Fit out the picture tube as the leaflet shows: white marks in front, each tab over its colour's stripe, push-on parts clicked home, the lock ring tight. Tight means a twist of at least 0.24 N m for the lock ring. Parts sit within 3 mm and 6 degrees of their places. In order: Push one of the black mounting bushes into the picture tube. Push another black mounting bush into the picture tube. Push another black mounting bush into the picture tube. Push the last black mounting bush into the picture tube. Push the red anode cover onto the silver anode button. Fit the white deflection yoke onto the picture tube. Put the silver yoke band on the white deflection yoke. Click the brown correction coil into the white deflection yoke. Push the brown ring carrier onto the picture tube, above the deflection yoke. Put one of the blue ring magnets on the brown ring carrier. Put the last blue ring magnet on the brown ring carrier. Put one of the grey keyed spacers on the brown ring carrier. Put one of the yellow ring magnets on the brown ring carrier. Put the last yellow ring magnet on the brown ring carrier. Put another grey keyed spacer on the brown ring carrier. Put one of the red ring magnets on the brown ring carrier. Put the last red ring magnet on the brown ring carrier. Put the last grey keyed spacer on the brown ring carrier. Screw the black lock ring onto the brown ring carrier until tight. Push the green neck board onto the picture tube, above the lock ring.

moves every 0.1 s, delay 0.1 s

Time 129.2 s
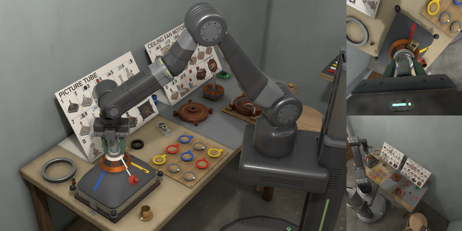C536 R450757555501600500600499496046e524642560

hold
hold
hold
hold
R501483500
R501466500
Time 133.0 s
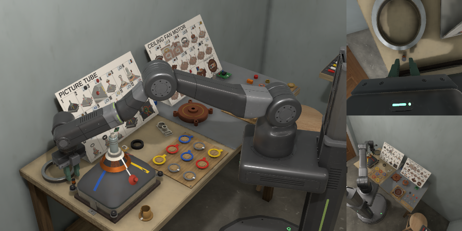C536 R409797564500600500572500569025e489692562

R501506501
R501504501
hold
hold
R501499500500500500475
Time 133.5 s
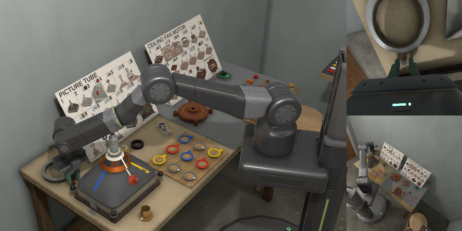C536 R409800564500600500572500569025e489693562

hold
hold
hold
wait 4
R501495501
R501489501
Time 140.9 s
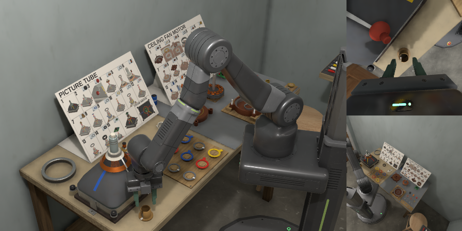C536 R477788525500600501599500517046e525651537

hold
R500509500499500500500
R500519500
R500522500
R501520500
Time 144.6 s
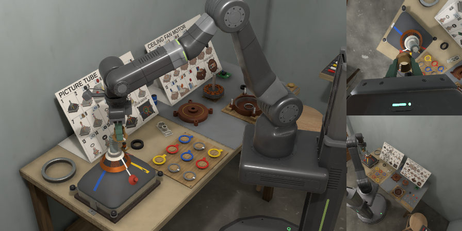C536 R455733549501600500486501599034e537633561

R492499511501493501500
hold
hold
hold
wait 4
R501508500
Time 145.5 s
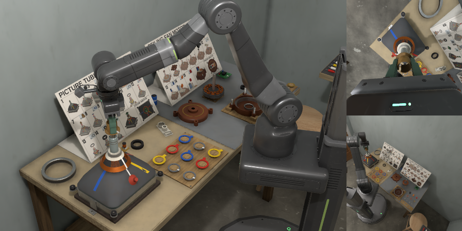C536 R450733555501600500472500596034e534635563

R501516500
R501516500
R501513501
R501516501
R501521501
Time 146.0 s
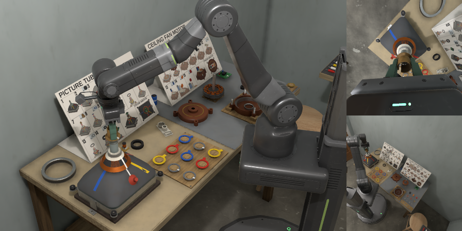C536 R450739555501600500472500596034e531636562

R501526501
R501525500
R501520500
R501516500
R502517500
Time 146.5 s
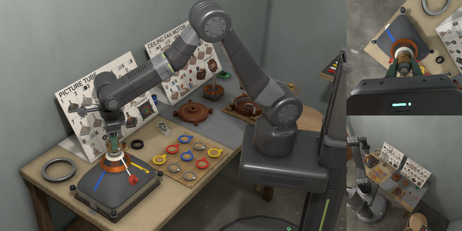C536 R450751555500600500472500596034e526640560

R502520500
R502519500
R501518500500500499500
R501519500
hold
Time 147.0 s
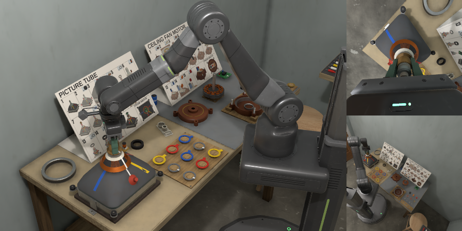C536 R450754555500600500471500596034e525642560

hold
R502507500
R501498500
R502496500
hold
hold
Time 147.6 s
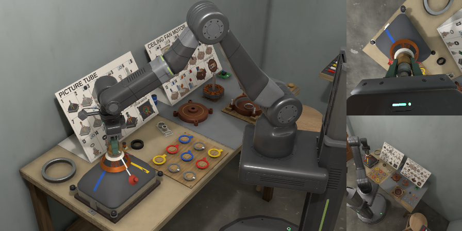C536 R450754555501600500472500596034e525641560

R501496500500500500511
hold
hold
hold
hold
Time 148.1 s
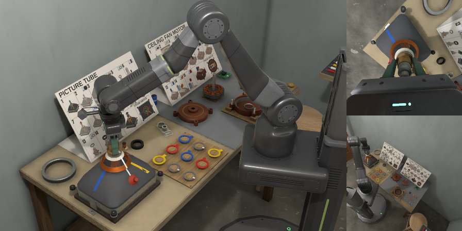C536 R450753555501600500472500596045e525641560

hold
hold
R501486501
R501473501
R501468501
R505470502500502500503
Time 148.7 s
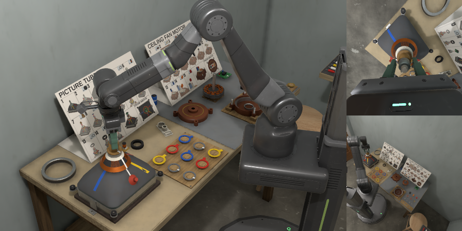C536 R450746555501600500472500596045e528639561

R522476510500511500500
R541486519500521500504
R552501524500525500500
R554516526500526500500
R554524526500526500500
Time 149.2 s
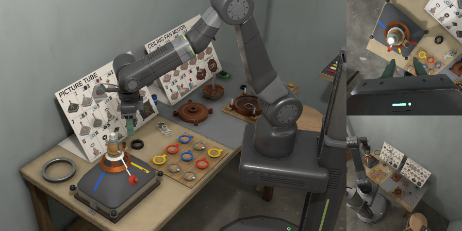C536 R468740563501600500503500600049e542629566

R553526526500526500503
R551528528500525500500
R548531530500525500500
R545533532500526500500
R541535534500526500504
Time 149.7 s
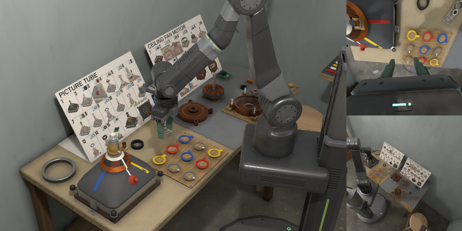C536 R498758581500600499554501584052e552624573

R535539535501525500500
R529544535501525500500
R523550529500526500500
R518553522500525500503
R510543512501519500500
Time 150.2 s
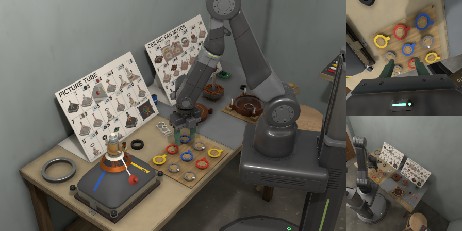C536 R512780596500600499585501552059e537631579

R504529505501512500500
R502514501500506500500
hold
hold
hold
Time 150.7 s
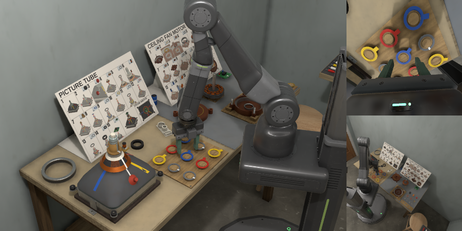C536 R514791599500600499593500538059e521642582

hold
R500500499
hold
hold
R500499500
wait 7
R501500500
hold
hold
hold
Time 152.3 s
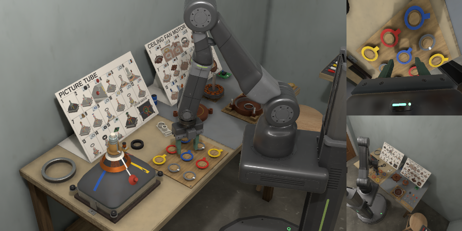C536 R513792598500600499593500538059e521642582

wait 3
R501509500
R501517499501500500500
R501515499
R501508499
R501505500
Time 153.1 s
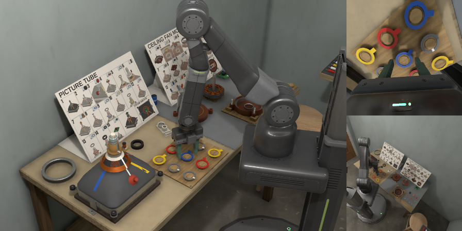C536 R513797598500600500593500538059e516647581

R501504500
R501503500
hold
hold
R501499500500500500481
hold
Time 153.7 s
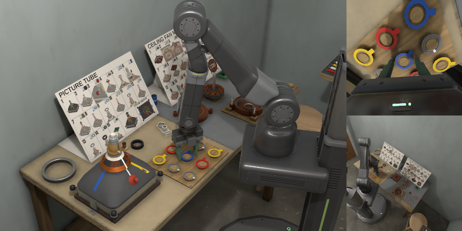C536 R513799598500600500593500538059e513649581

hold
hold
hold
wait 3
R501495500
R499490499500498500500
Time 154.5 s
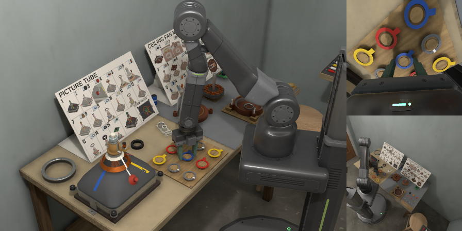C536 R513798598500600500593500538049e514648581

R492479495500486500500
R484468489500472500500
R480464485500466500500
R477465484500464500500
R475465483499464500500
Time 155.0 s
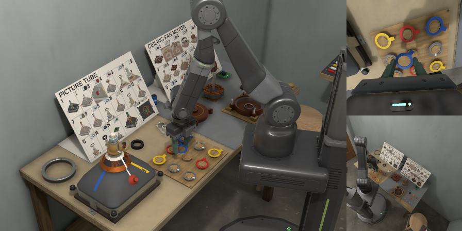C536 R504782592500600501564499577049e529636576

R475465483499464500500
R475466483500464500500
R475466483500464500500
R475466483500464500500
R475466483500464500500
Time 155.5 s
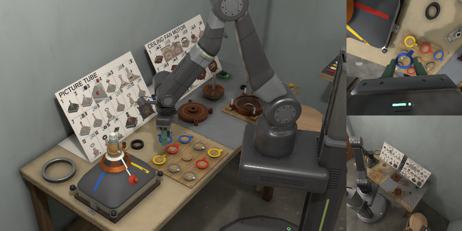C536 R492765583500600500507500600049e540629573

R475467483499465500500
R475467483499465500500
R475466483500464500500
R475466482500464500500
R474468482500464500500
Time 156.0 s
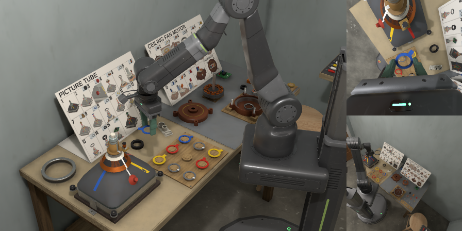C536 R476745573500600500437500578049e547626571

R472470481500464500500
R470474480499464500500
R468479479499464500500
R466488477500464500500
R466497477500466501500
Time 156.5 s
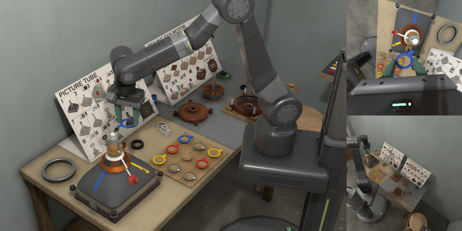C536 R459732561501600500402501519049e540630566

R474504482499473501500
R485507489499482500500
R494505496500492500500
R499501500500498501500
hold
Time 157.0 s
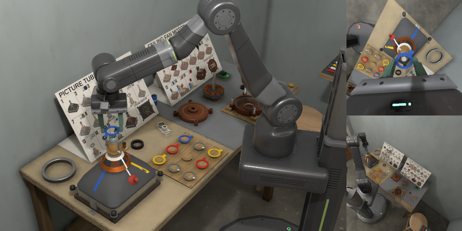C536 R450735555500600500400500490049e533635563

hold
hold
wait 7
R502513501
R502527501
R501529501
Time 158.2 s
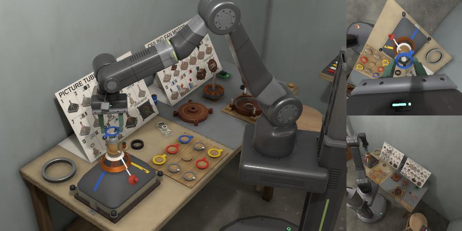C536 R451739555500600500400500490049e531637562

R501522501
R502518500
R501516500
R501517501
R501516501
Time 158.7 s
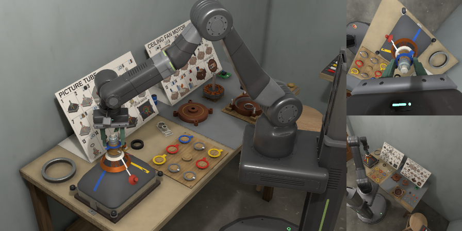C536 R450750555500600500400500490049e527639561

R501508501
hold
R501500501
hold
R501500500500500500510
R501500500500500500508
hold
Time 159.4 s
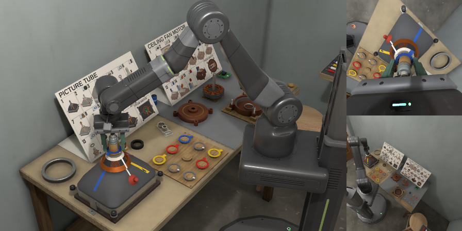C536 R450754555500600500400500490049e525641560

hold
hold
hold
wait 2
R501486501
R501472501
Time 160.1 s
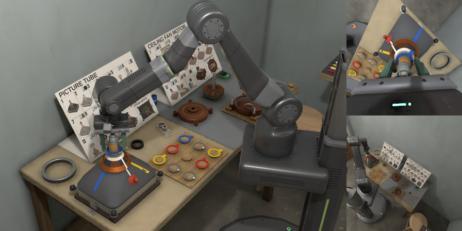C536 R450754555500600500400500490057e525641560

R502467501
R502472505500501500500
R501490525500506500500
R502511546500511500500
R503525555500513500500
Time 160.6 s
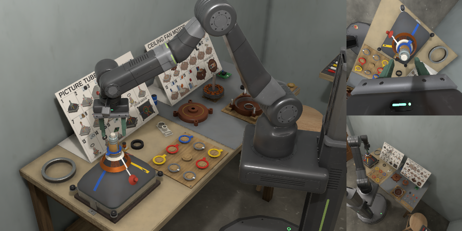C536 R451744566500600500400500499057e529637566

R505529555500513500500
R512531553500513500500
R521530550500513500500
R531528546501512500500
R538526541501512500500
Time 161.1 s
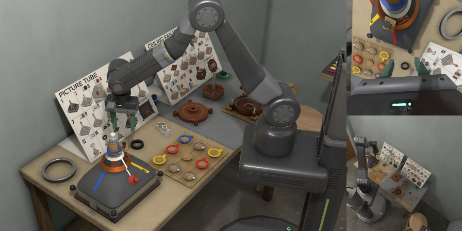C536 R459761594500600500403500523057e525639579

R545524536501513501500
R549522533500513500500
R551520530500513500500
R552520528501513500500
R553521527501513500500
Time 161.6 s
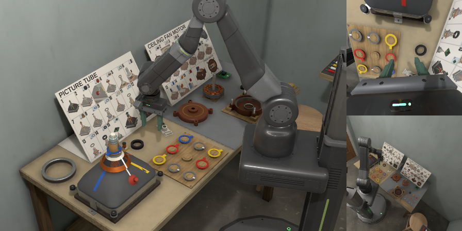C536 R482773611500600500411500545057e528637587

R553522527500513500500
R551525526500512499500
R547528523500512499503
R533527516501510500500
R518521508501506500500
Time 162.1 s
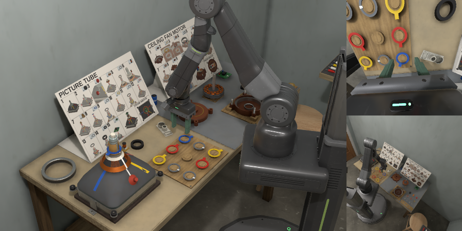C536 R509787624500600499424500565057e528639600

R507511502
R502503501500501500500
hold
hold
hold
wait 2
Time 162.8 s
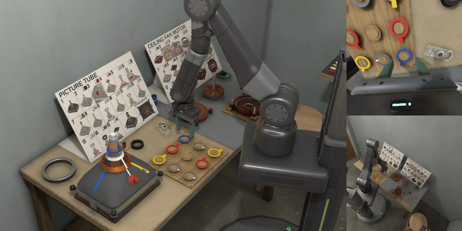C536 R512791626500600500426500568060e524643604

hold
R500500498
hold
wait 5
R500508499
R500517499
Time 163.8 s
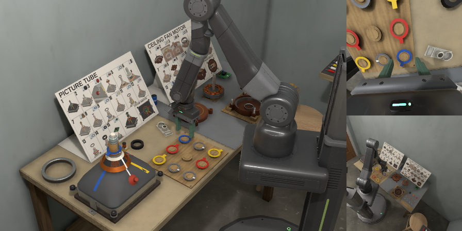C536 R512792626500600500426500567060e522645604

R500515500
R501509500
R501506499
R501505499
hold
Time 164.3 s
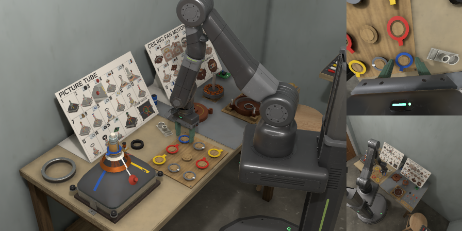C536 R511798625500600500426500567060e518649606

hold
R501499500500500500480
hold
hold
hold
hold
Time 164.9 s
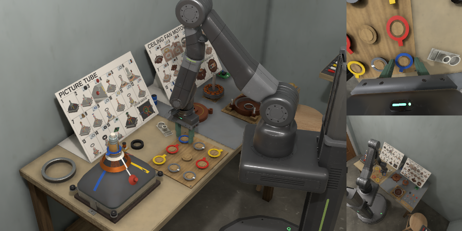C536 R511799625500600500426500567049e517650606

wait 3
R501496499
R499490498500503500500
R493478491500513500500
R486467483501524500500
R481463476501531500500
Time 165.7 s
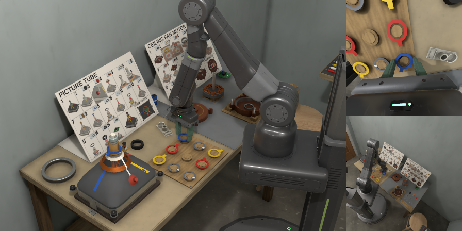C536 R510794624500600500432500574048e521646603

R478463473500533500500
R476463473499534500500
R476463473499534500500
R477464472500533500500
R477464472500533500500
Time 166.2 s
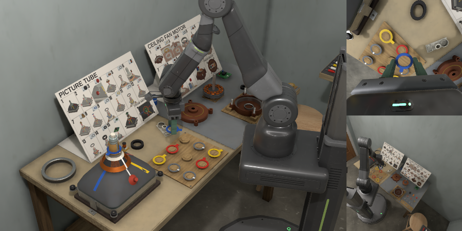C536 R498773610500600500488500599048e534633588

R476464472500534500500
R476464472500534500500
R476465472500534501500
R476466472500534501500
R475468470500534500500
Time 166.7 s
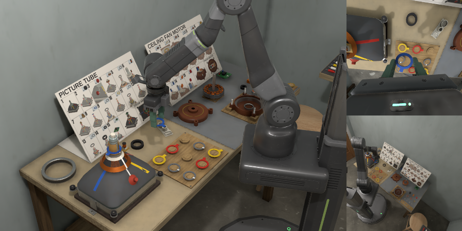C536 R483752593500600501555500584048e546626577

R474470469499534500500
R471474467499534501500
R470478466500533501500
R469483464500533500500
R469487463500534500500
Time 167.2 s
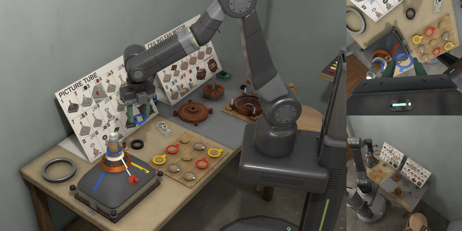C536 R469738576500600500592500540048e545627572

R468491462500534500500
R469495464500532501500
R476498472500525501500
R485499482499517501500
R494500492499508501500
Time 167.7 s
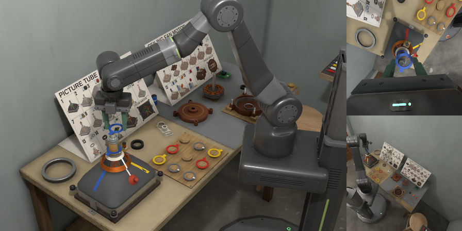C536 R452734557501600501598500483048e534634563

hold
R501499501
R501499501500500500500
hold
hold
hold
